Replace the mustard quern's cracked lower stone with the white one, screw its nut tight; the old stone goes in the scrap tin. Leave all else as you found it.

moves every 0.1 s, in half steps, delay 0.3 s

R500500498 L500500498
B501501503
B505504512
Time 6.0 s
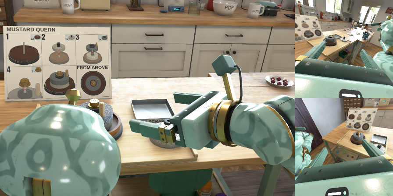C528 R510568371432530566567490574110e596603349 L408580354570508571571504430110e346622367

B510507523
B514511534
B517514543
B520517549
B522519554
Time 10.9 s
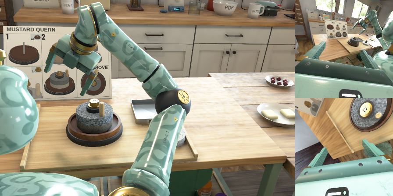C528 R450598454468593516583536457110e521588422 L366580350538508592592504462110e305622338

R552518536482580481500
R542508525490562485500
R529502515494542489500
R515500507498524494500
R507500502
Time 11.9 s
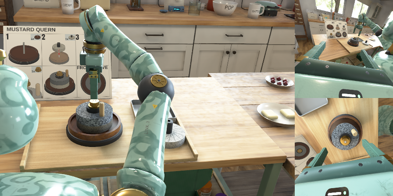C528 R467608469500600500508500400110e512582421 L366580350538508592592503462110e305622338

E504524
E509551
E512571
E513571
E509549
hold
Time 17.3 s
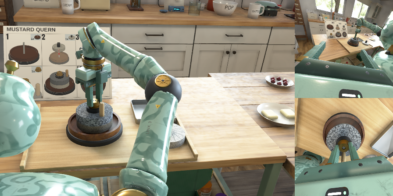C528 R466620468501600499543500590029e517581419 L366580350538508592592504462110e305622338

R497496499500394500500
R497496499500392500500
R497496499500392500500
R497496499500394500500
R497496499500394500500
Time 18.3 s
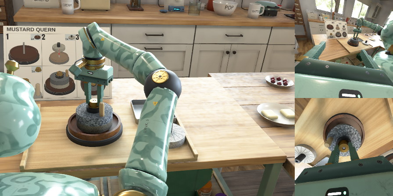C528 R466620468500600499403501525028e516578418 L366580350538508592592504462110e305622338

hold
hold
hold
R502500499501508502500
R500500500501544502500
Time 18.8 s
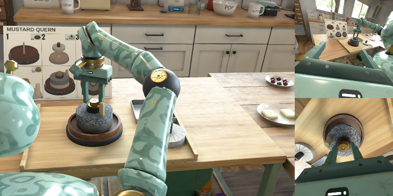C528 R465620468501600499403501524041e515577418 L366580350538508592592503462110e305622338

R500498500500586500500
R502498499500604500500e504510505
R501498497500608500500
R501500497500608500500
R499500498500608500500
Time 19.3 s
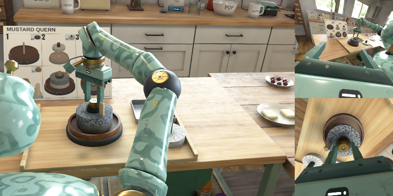C528 R466620468500600499428500570041e516579418 L366580350538508592592503462110e305622338

R500500500500608500500
R500498500500608500500
R499498498500606500500
R501498497500606500500
R502500499500608500500
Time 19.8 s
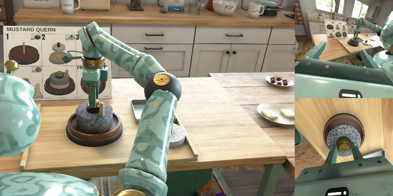C528 R466620468500600500521500598041e516581419 L366580350538508592592503462110e305622338

R500500500500608500500
R499500498500608500500e500516508
R499498498500608500500
R501500497500608500500
R501498497500608500500
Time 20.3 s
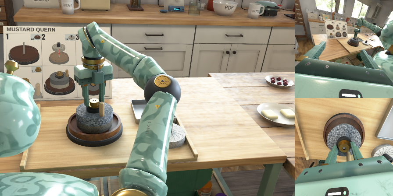C528 R466620468501600499594500535041e517583421 L366580350538508592592503462110e305622338

R501498497500606500500
R500500500500606500500
R500500500500608500500
R499498498500608500500
R501500497500608500500
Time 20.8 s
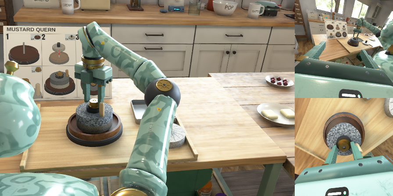C528 R466620468501600499580499439041e517586422 L366580350538508592592503462110e305622338

R501500497500608500500
R502500499500606500500
R499498498498606501500
R499498498498608501500e497506503
R499500498500608500500
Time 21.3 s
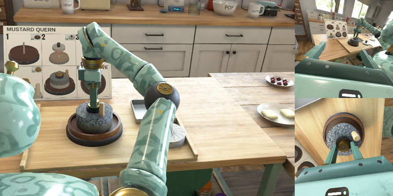C528 R466620468501600500491500400041e517589423 L366580350538508592592503462110e305622338

R499500498500608500500
R502500499500600500500
R502500499500562500500
R499498498500522500500
R499498498
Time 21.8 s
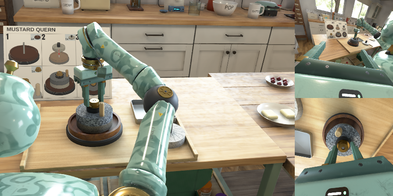C528 R466620468500600499412500453041e516592424 L366580350538508592592503462110e305622338

hold
R502498499500500500460
R502498499500500500460
R497498497498498501471
hold
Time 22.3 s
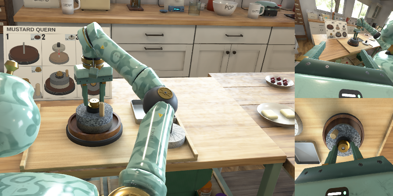C528 R466620468500600500408500462029e516592425 L366580350538508592592503462110e305622338

R497498497500492500500
R499498496500456500500
R499498498500416500500
R497498499500396500500
R497498499500392500500
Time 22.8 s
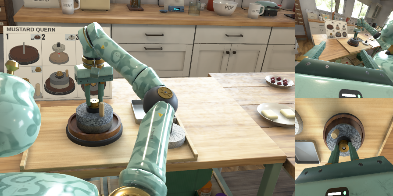C528 R466620468500600499414500450028e516592424 L366580350538508592592504462110e305622338

R497498497500392500500
R497498497500392500500
R497496497500392500500
R497496497500392500500
R497496497500392500500
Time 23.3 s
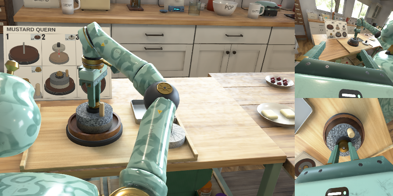C528 R466620468501600499494499400028e517587423 L366580350538508592592504462110e305622338

R497496497500392500500
R497496497500392500500
R497496497500392500500
R497496499500392500500
R497496499500392500500
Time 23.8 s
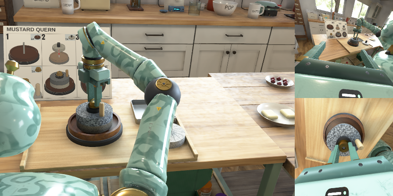C528 R466620468501600499580499440028e517584421 L366580350538508592592504462110e305622338

R497496499500392500500
R497496499500392500500
R497496499500392500500
R497496499500392500500
R497496499500392500500
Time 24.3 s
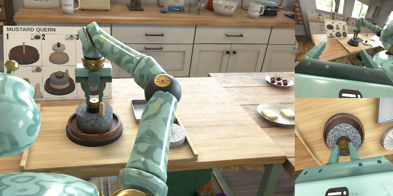C528 R466620468501600500593499535028e517581420 L366580350538508592592504462110e305622338

R497496499500392500500
R497496499500392500500
R497496499500392500500
R497496499500392500500
R497496499500392500500
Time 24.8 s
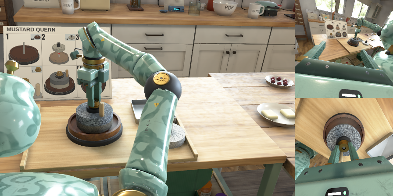C528 R466620468501600499521500598028e516579419 L366580350538508592592504462110e305622338

R497496499500392500500
R497496499500392500500
R497496499500392500500
R497496499500400500500
R497496499500436500500
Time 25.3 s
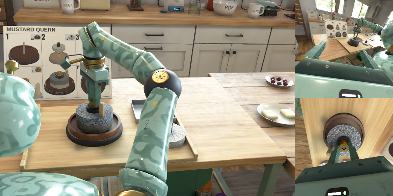C528 R466620468500600499429501570028e516577418 L366580350538508592592504462110e305622338

R497496499500476500500
hold
hold
R497496499500500500513
hold
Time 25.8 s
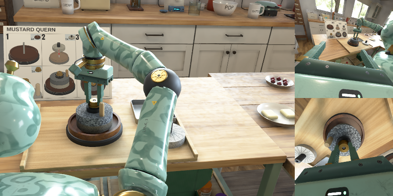C528 R466620468500600499404501530028e516577417 L366580350538508592592504462110e305622338

hold
hold
R501498497500506500500
R501498497500544500500
R500498500501584502500
R500500500501604502500
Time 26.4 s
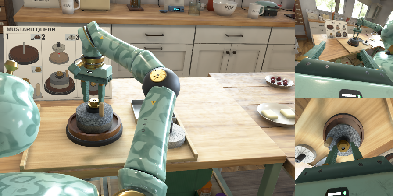C528 R466620468500600499405501530041e515577417 L366580350538508592592504462110e305622338

R502500499500606500500
R501498497500606500500
R499498498500608500500
R500500500500608500500
R500500500500606500500e502512506
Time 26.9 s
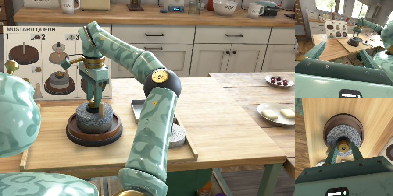C528 R466620468500600499456501590041e516578418 L366580350538508592592503462110e305622338

R501498497500606500500
R501498497500606500500
R501500497500606500500
R500500500500606500500
R500500500500606500500
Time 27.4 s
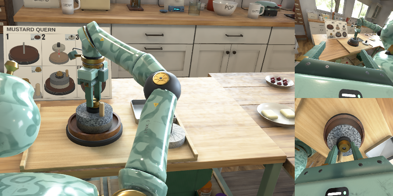C528 R466619468501600500552500585041e516580419 L366580350538508592592503462110e305622338

R499498498500606500500
R501498497500608500500
R502500499500606500500
R500500500500606500500
R499498498500606500500
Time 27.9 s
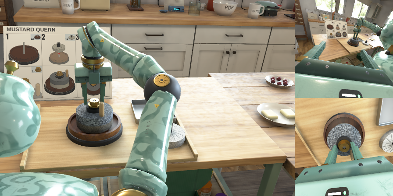C528 R466619468501600499600499503041e516582420 L366580350538508592592503462110e305622338

R499498496500606500500
R501500497500608500500
R502500499500608500500e499518511
R502500499500606500500
R500500500500606500500
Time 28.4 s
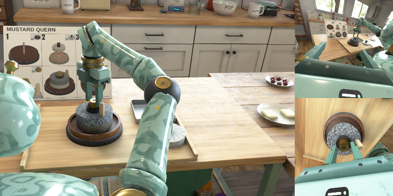C528 R466619468501600499556499417041e517584421 L366580350538508592592503462110e305622338

R499498498500606500500
R499500498498606501500
R501500497498606501500
R501500497500606500500
R499498498500600500500
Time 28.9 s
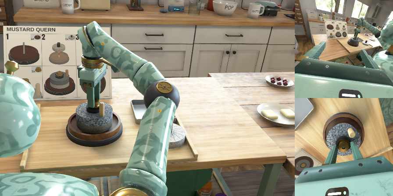C528 R466619468501600499461500408041e517588423 L366580350538508592592503462110e305622338

R499498498500562500500
R500500500500522500500
hold
hold
R501498497500498500460
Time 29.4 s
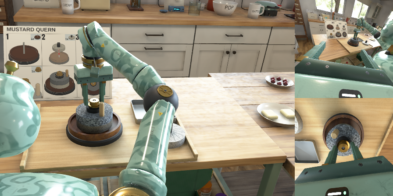C528 R466620468500600499408500462041e516591424 L366580350538508592592503462110e305622338

R501498497500500500460
R499498498500500500463
hold
R499498496500492500500
R499498498500454500500
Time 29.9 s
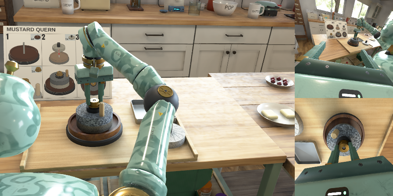C528 R466620468500600499407500462029e516591424 L366580350538508592592504462110e305622338

R499498498500414500500
R499498498500396500500
R499498498500394500500
R497498499500392500500
R497498499500392500500
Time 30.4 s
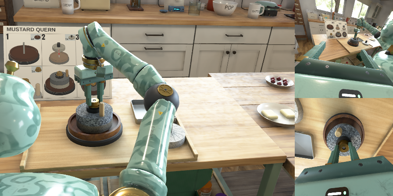C528 R466620468500600499431500427029e517589423 L366580350538508592592504462110e305622338

R497498499500392500500
R499498496500392500500
R499498498500392500500
R497496499500392500500
R497496499500392500500
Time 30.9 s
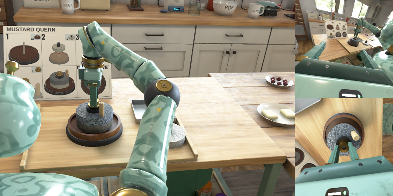C528 R466620468501600499525499403029e517585421 L366580350538508592592504462110e305622338

R497496499500394500500
R499496498502394499500
R499496498502392499500
R499496498500392500500
R497496499500392500500
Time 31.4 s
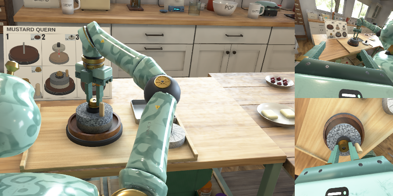C528 R466620468501600499595499469029e516582420 L366580350538508592592504462110e305622338

R497496499500394500500
R499496498500394500500
R499496498500392500500
R499496498500392500500
R499496498500392500500
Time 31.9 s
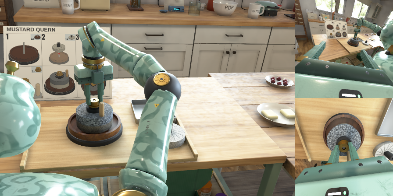C528 R466620468501600500577500563029e516579419 L366580350538508592592504462110e305622338

R499496498500392500500
R499496498500394500500
R499496498500394500500
R499496498500392500500
R497496499500392500500
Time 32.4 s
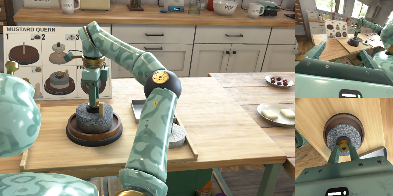C528 R466620468500600499488501599029e516578418 L366580350538508592592504462110e305622338

R497496499502392499500
R499496498502400499500
R500496500500438500500
R497496499500478500500
R497496499500496500500
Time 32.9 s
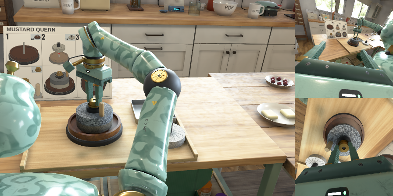C528 R466620468500600499410501543029e516576417 L366580350538508592592504462110e305622338

hold
hold
R497496499500500500513
hold
R500498500
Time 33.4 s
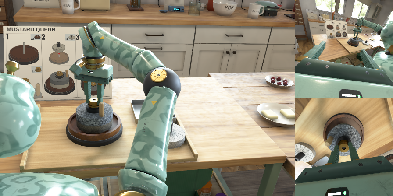C528 R466620468500600499403501526029e515576417 L366580350538508592592504462110e305622338

R502500499
R502500499500508500500
R501500497500546500500
R499500498501586502500
R499498498501604502500
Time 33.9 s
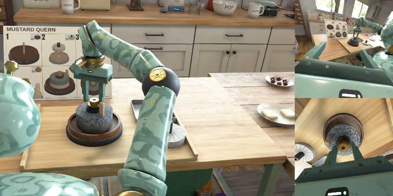C528 R466619468500600499403501526042e515576417 L366580350538508592592504462110e305622338

R502498499500608500500
R502498499500608500500
R500500500500608500500e504512505
R500500500500608500500
R502500499500608500500
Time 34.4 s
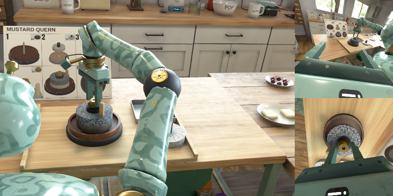C528 R466619468500600499454501589042e516577418 L366580350538508592592503462110e305622338

R501498497500606500500
R501498497501606502500
R499498498501608502500
R499500498500608500500
R500500500500606500500
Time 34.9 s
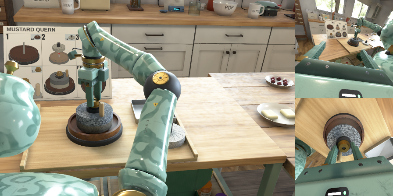C528 R466619468501600500550500587042e516580419 L366580350538508592592503462110e305622338

R502500499500606500500
R501498497500608500500
R499498498500608500500
R499500498500608500500
R499500498500608500500
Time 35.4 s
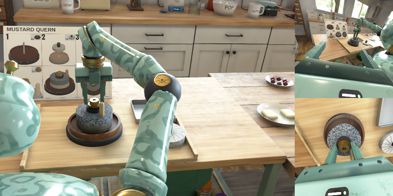C528 R466619468501600500600499504042e517581420 L366580350538508592592503462110e305622338

R502500499500608500500
R502498499498606501500
R499500498498606501500e499518509
R499500498500608500500
R501500497500608500500
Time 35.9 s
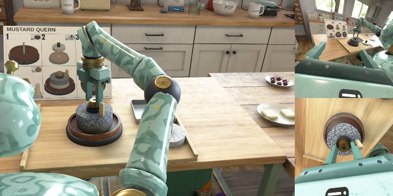C528 R466619468501600500557499418042e517584421 L366580350538508592592503462110e305622338

R501498497500608500500
R499498498500608500500
R500500500500606500500
R500500500500606500500
R501500497498600501500
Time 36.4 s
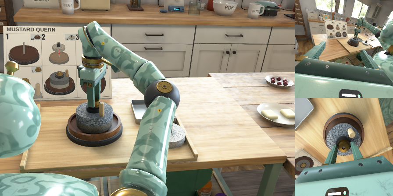C528 R466619468501600499461499408042e517588423 L366580350538508592592504462110e305622338

R501500497498564501500
R499498498500522500500
R499498498
hold
R502500499500500500460
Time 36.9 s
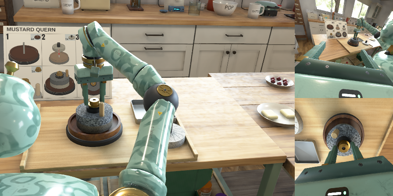C528 R466620468500600499407500463042e516590424 L366580350538508592592503462110e305622338

R500500500500500500460
R499498498500500500471
hold
R499498498500492500500
R499498498500454500500
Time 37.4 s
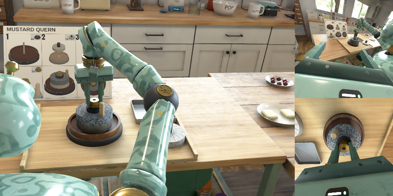C528 R466619468500600499407500463029e516590424 L366580350538508592592504462110e305622338

R499498498500414500500
R499498498500396500500
R499498498500392500500
R499498498500392500500
R499498498500392500500
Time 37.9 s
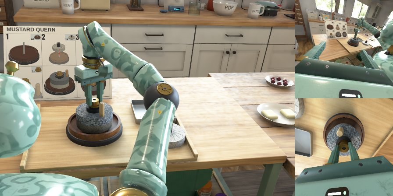C528 R466619468501600499439500421029e517588423 L366580350538508592592504462110e305622338

R499498498500394500500
R499498498500394500500
R497498499500392500500
R497498499500392500500
R499498498500392500500
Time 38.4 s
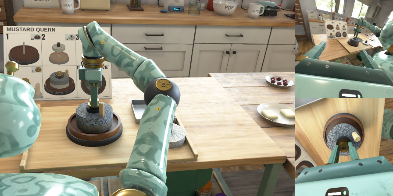C528 R466619468501600499534499406029e517584421 L366580350538508592592504462110e305622338

R499498498500392500500
R499498498500392500500
R499496498500392500500
R499496498500392500500
R499496498500392500500
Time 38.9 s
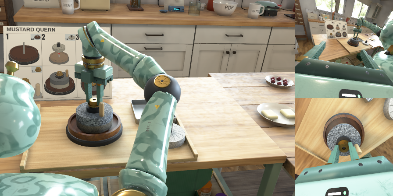C528 R466619468501600499598499479029e516581420 L366580350538508592592504462110e305622338

R499496498500394500500
R499496498500394500500
R499496498500392500500
R499496498500392500500
R499496498500392500500
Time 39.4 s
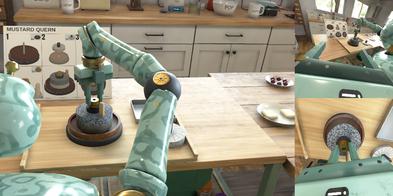C528 R466619468501600499571500571029e516579419 L366580350538508592592504462110e305622338

R499496498500392500500
R499496498500392500500
R499496498502392499500
R499496498502394499500
R500496500500392500500
